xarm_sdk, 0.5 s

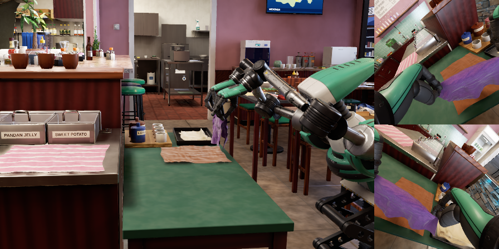R 605 -217 171, 17 8 -98, 98 -8 16, 0, tips 11 50 116, 20 36 119, 4 64 123, -11 43 120, -27 86 110. L 621 -32 174, 17 -9 -98, -98 7 -18, 0, tips 12 -37 121, 20 -41 122, 4 -49 123, -12 -47 122, -28 -88 109. Base. Camera 962 1507 432, -13 -97 -18, -99 13 2
right.set_servo_cartesian([605.5, -217.3, 171.1, 170.6, -5.4, 86.1])
right.set_gripper_position(0)
right.move_thumb(10.6, 50.3, 116.0)
right.move_index(19.6, 36.3, 119.5)
right.move_middle(4.5, 64.2, 122.8)
right.move_ring(-11.4, 43.0, 119.9)
right.move_little(-27.5, 85.9, 109.6)
left.set_servo_cartesian([620.7, -31.5, 174.2, -169.5, -4.5, -95.0])
left.set_gripper_position(0)
left.move_thumb(12.1, -37.3, 121.1)
left.move_index(20.4, -41.4, 122.3)
left.move_middle(3.6, -48.8, 122.8)
left.move_ring(-12.4, -47.2, 121.8)
left.move_little(-27.7, -88.4, 109.4)
base.move(0.0, 0.0, 0.0)

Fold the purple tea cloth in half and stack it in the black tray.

right.set_servo_cartesian([605.4, -217.4, 171.1, 170.6, -5.4, 86.1])
right.move_thumb(17.8, 57.7, 112.6)
right.move_index(18.7, 29.1, 115.0)
right.move_middle(4.5, 64.2, 122.1)
right.move_ring(-11.1, 43.2, 119.5)
right.move_little(-27.4, 85.9, 109.6)
left.set_servo_cartesian([620.3, -31.3, 174.9, -169.5, -4.5, -95.0])
left.move_thumb(18.3, -60.2, 110.3)
left.move_index(18.2, -28.7, 115.4)
left.move_middle(4.4, -43.4, 119.9)
left.move_ring(-12.3, -47.7, 121.8)
left.move_little(-27.3, -88.6, 109.8)
base.move(0.0, -45.3, 0.0)
